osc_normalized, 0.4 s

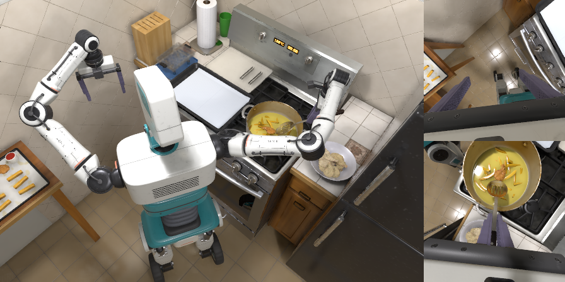R 99 -653 1142, 8 11 -99, 79 -62 -1, 11. L 411 157 1261, 0 0 -100, 0 -100 0, 128. Base. Camera -571 71 2227, 53 -21 -82, -33 -94 2

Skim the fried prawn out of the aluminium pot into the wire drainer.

[-0.039, -0.025, -0.059, 0.036, -0.043, -0.014, 1.00, 0.000, 0.000, 0.000, 0.000, 0.000, 0.000, -1.00, 0.000, 0.000, 0.000]
